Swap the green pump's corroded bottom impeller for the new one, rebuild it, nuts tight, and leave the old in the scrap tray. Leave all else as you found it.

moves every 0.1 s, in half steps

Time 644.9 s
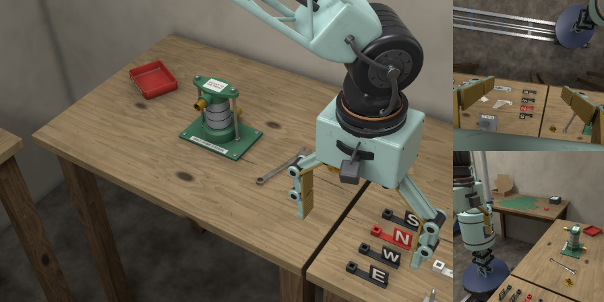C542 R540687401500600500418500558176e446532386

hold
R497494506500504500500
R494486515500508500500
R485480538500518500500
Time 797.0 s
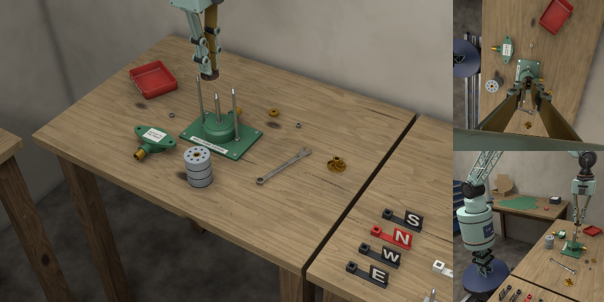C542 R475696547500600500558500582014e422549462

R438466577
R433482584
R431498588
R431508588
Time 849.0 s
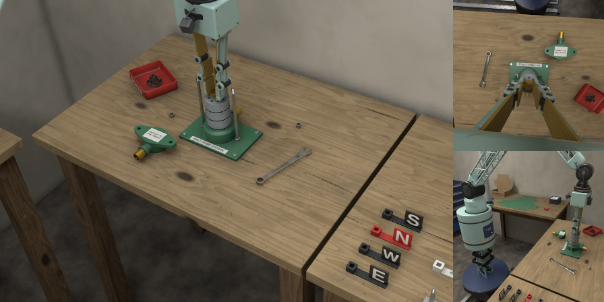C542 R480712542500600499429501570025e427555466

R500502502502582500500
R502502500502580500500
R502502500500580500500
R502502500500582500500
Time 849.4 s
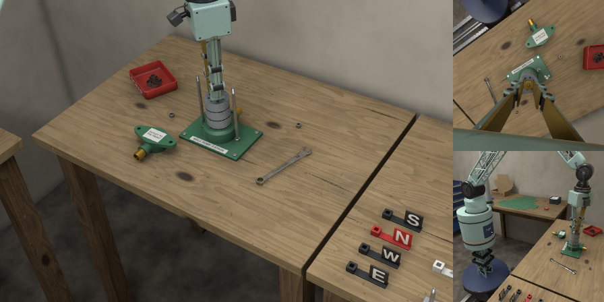C542 R480712542500600499482501598025e427555466

R502502500500582500500
R502502500500582500500
R502502500500580500500
R502502500500580500500
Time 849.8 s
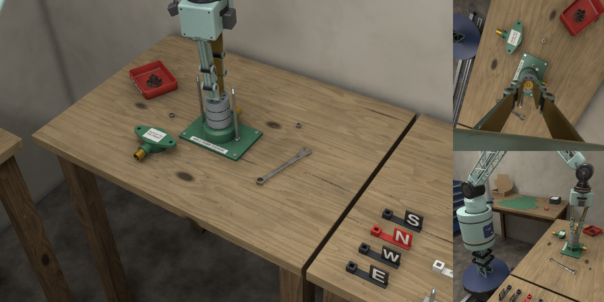C542 R480712542500600500542501591025e427555466

R502502500500582500500
R502502500500582500500
R502502500500582500500
R502502500500580500500
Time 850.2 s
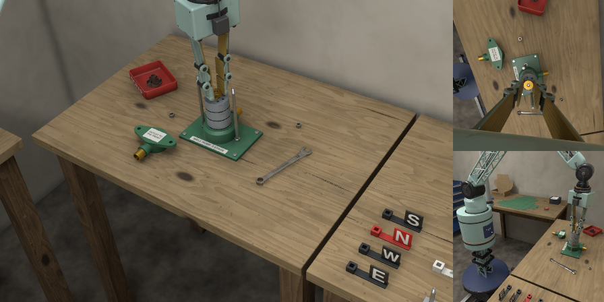C542 R480712542500600500587500549025e427555466

R502502500500580500500
R502502500500582500500
R500502500500582500500
R500502500500580500500
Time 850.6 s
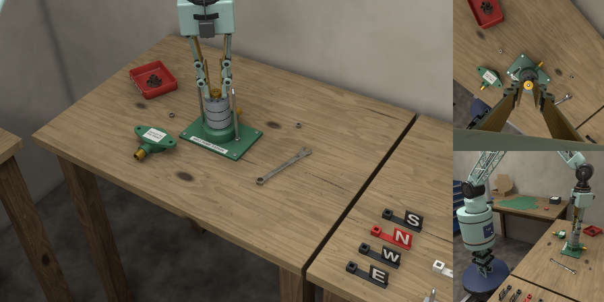C542 R480712542500600500600500491025e427555466

R500502500500576500510
R502502500500548500509
hold
R500500498
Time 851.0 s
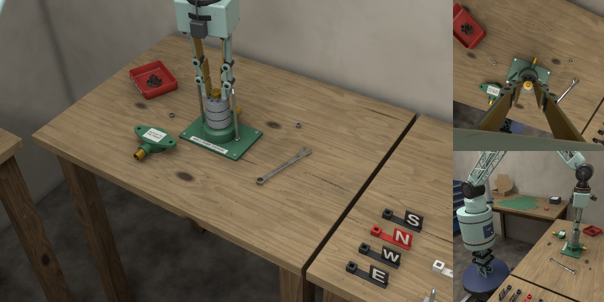C542 R480713542500600500593500462035e427555466

R498498500500494500500
R500498500500466500500
R500500500500434500500
R500500500500420500500
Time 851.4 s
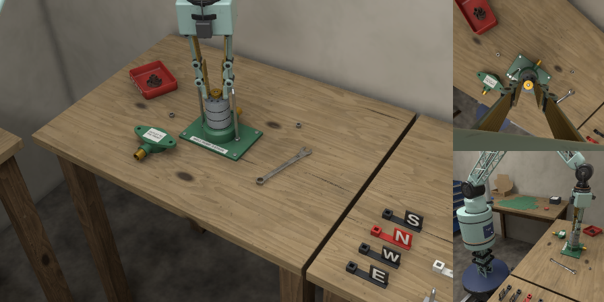C542 R480713542500600500600500495035e427555466

R500500500500418500500
R500502500500420500500
R500500500500420500500
R500500500500418500500
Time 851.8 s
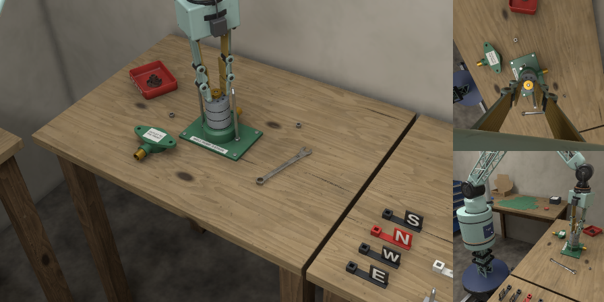C542 R480713542500600500585500553035e427555466

R500500500500418500500
R500500500500420500500
R500500500500420500500
R500500500500418500500
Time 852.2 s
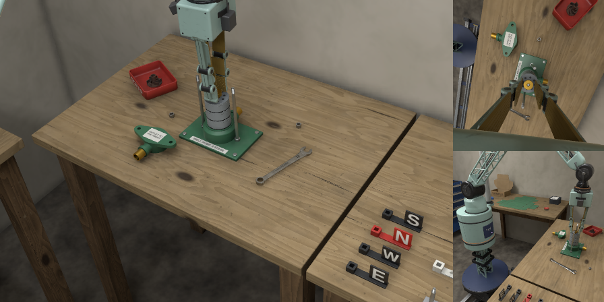C542 R480713542500600500539500592035e427555466

R500500500500418500500
R500500500500420500500
R500500500500420500500
R500500500500418500500
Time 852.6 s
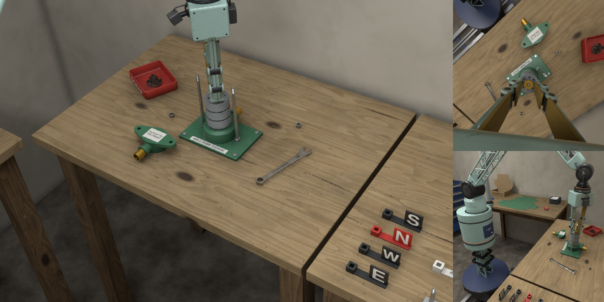C542 R480713542500600500478500598035e427555466

R500500500500418500500
R500500500500420500500
R500500500500420500500
R500500500500420500500
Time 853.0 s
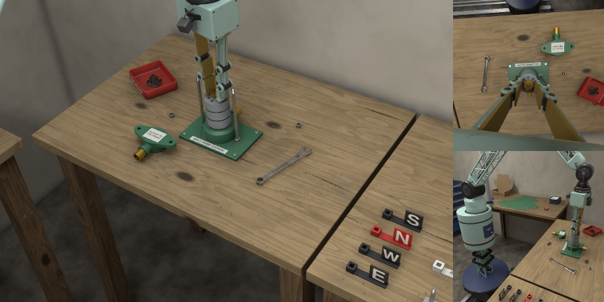C542 R480713542500600500426500567035e427555466

R500500500500420500500
R500500500500418500500
R500500500500418500500
R500500500500420500500
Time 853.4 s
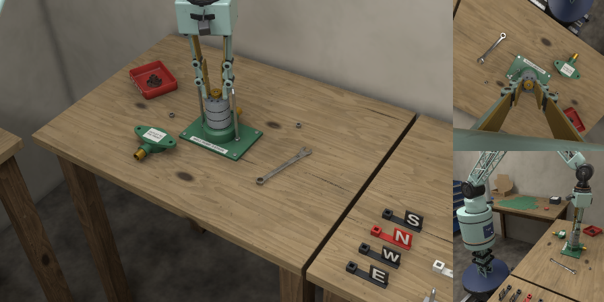C542 R480713542500600500401500512035e427555466

R500500500500420500500
R500500500500418500500
R500500500500420500500
R500500500500420500500
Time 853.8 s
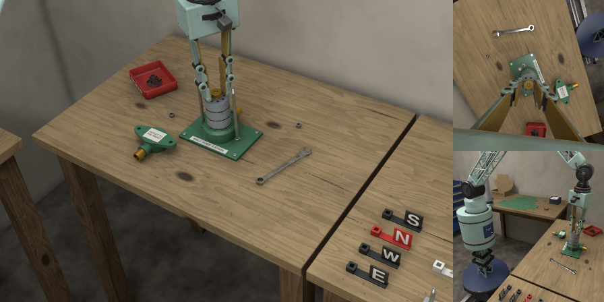C542 R480713542500600500412500453035e427555466

R500500500500420500500
R500500500502418500500
R500500500502418500500
R500500500500420500500
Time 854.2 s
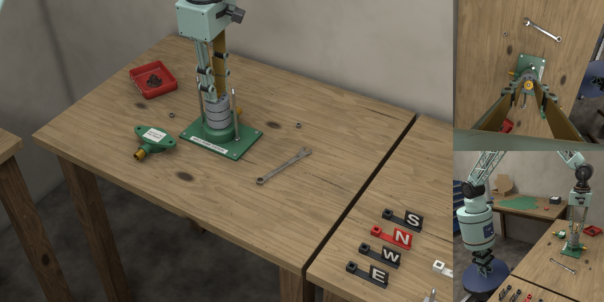C542 R480713542500600500449500414035e427555466

R500500500500420500500
R500500500500418500500
R500498500500418500500
R500500500500420500500
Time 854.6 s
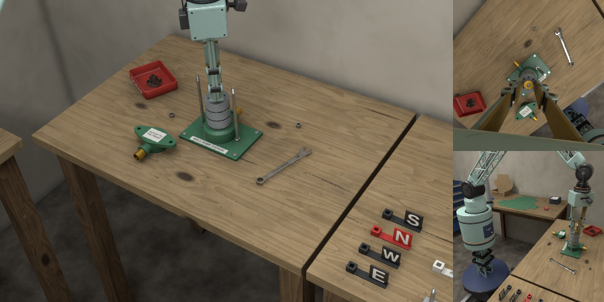C542 R480713542500600500515500401035e427555466

R500502500500420500500
R500500500500420500500
R500500500500438500500
R500500500500470500500
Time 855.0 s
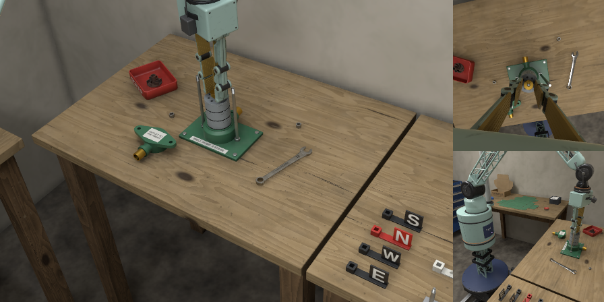C542 R480713542500600500561500421035e427555466

hold
hold
hold
R500500500500500500479
hold
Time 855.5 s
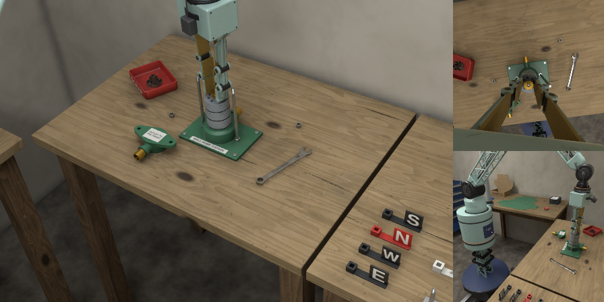C542 R480713542500600500562500421035e427555466

hold
hold
hold
hold
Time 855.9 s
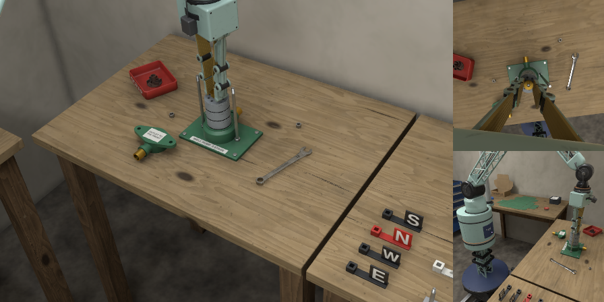C542 R480713542500600500562500421026e427555466

R500500500500518500500
R500500500500552500500
R500500500500574500500
R500500500500580500500
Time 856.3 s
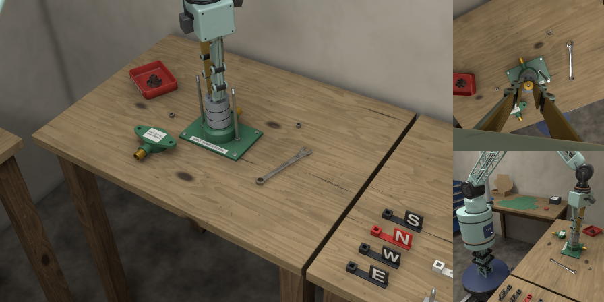C542 R480713542500600500533500406026e427555466

R500500500500580500500
R500500500500582500500
R500500500500582500500
R500500500500580500500
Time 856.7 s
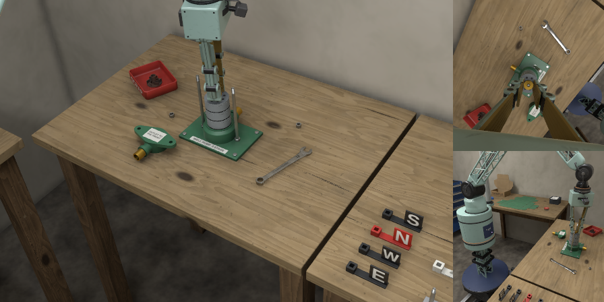C542 R480713542500600500480500402026e427555466

R500500500500580500500
R500500500500582500500
R500500500500582500500
R500500500500582500500
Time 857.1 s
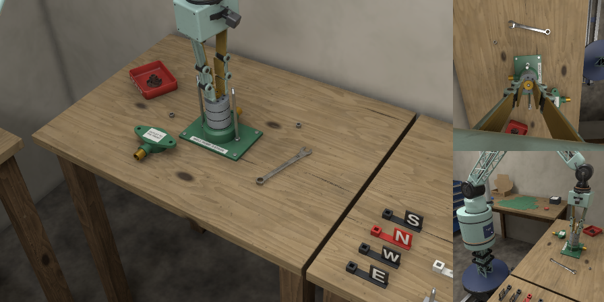C542 R480713542500600500422500437026e427555466

R500500500500580500500
R500500500500580500500
R500500500500582500500
R500500500500582500500
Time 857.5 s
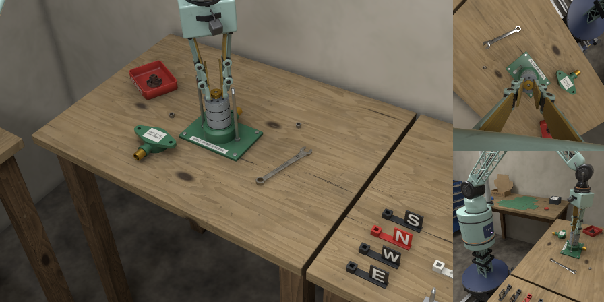C542 R480713542500600500400500494026e427555466

R500500500500580500500
R500500500500580500500
R500500500500582500500
R500500500500582500500
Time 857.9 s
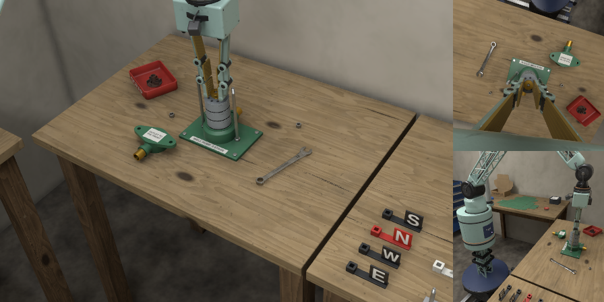C542 R480713542500600500411500545026e427555466

R502500500500582500500
R502500500500580500500
R502500500500580500500
R500500500500580500500
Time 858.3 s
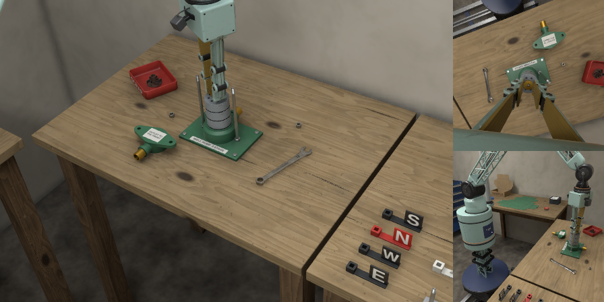C542 R480713542500600500460500592026e427555466

R500500500500582500500
R502500500500582500500
R502500500500582500500
R502500500500580500500
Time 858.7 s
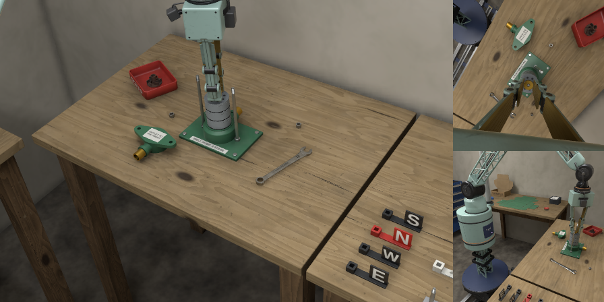C542 R480713542500600500521500598026e427555466

R502500500500580500500
R502500500500582500500
R502500500500582500500
R502500500500580500500
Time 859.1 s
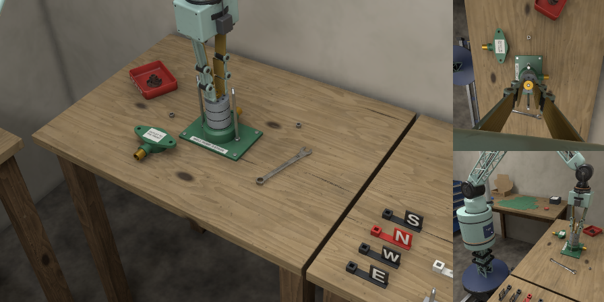C542 R480713542500600500573500568026e427555466

R502500500500580500500
R502500500500582500500
R502500500500582500500
R502500500500580500500
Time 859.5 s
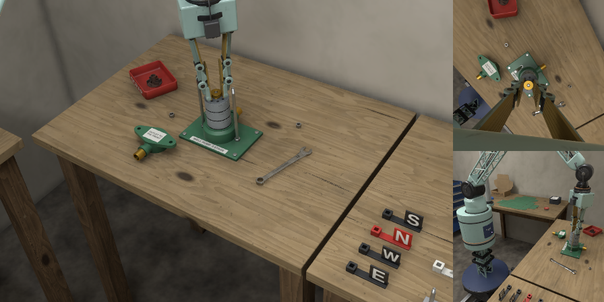C542 R480713542500600500599500513026e427555466

R500500500500580500500
R500500500500576500510
R500500500500548500509
hold
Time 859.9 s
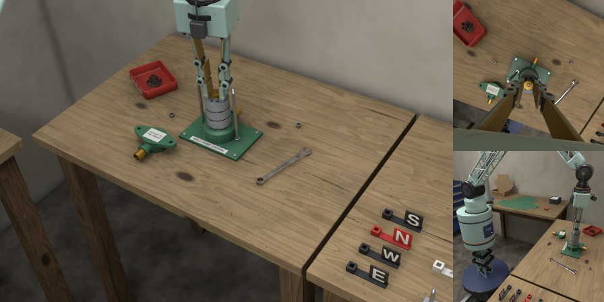C542 R480713542500600500593500463026e427555466

hold
R500500500500494500500
R500500500500466500500
R500500500500434500500
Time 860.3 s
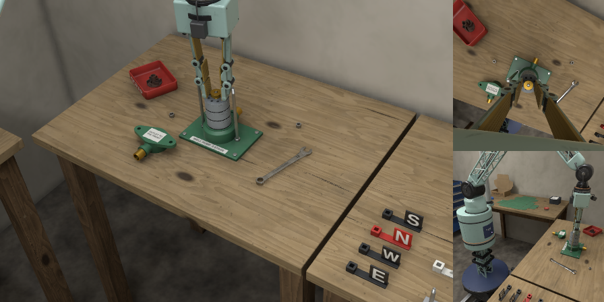C542 R480713542500600500596500472035e427555466

R500500500500420500500
R500500500500418500500
R500500500500418500500
R500500500500420500500
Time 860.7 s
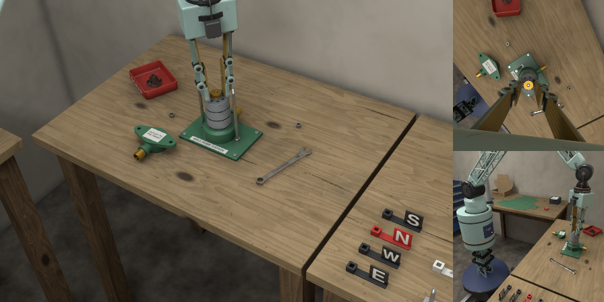C542 R480713542500600500595500533035e427555466

R500500500500420500500
R500500500500420500500
R500500500500418500500
R502500500500418500500
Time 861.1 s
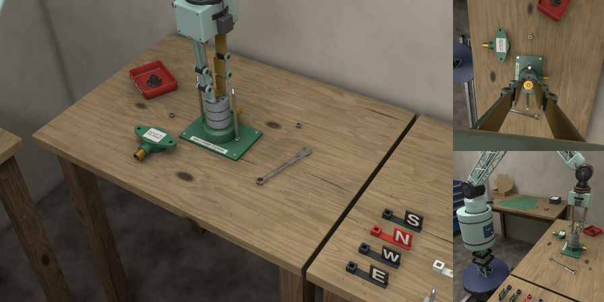C542 R480713542500600500559500581035e427555466

R502500500500420500500
R500500500500420500500
R498500500500420500500
R500500500498418500500
